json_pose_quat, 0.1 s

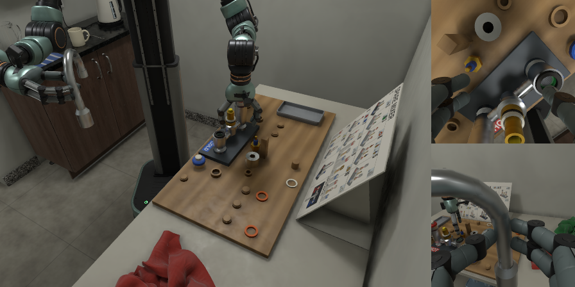R 605 -31 368, 14 97 -17, 99 -15 0, 13, tips 0 -15 144, 12 15 145, -12 15 145. L 423 375 140, 0 0 -100, 20 -98 0, 82, tips 0 54 146, 12 -44 145, -12 -46 146. Base. Camera 1230 341 717, -77 -4 -64, -3 100 -3
{"right": {"position": [0.605, -0.031, 0.368], "rotation": [0.420, -0.579, -0.501, -0.487], "gripper": 0.013, "thumb": [0.000, -0.015, 0.144], "index": [0.012, 0.015, 0.145], "middle": [-0.012, 0.015, 0.145]}, "left": {"position": [0.423, 0.375, 0.140], "rotation": [0.000, -0.995, -0.103, -0.002], "gripper": 0.082, "thumb": [0.000, 0.054, 0.146], "index": [0.012, -0.044, 0.145], "middle": [-0.012, -0.046, 0.146]}, "base": [0.000, 0.000, 0.000]}

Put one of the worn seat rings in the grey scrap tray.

{"right": {"rotation": [0.420, -0.580, -0.501, -0.487], "gripper": 0.000, "thumb": [0.000, 0.016, 0.125], "index": [0.012, -0.015, 0.129], "middle": [-0.012, -0.014, 0.130]}, "left": {"position": [0.429, 0.336, 0.131], "rotation": [0.001, -0.995, 0.102, 0.001], "gripper": 0.064, "thumb": [0.000, 0.045, 0.145], "index": [0.012, -0.032, 0.132], "middle": [-0.012, -0.033, 0.133]}}
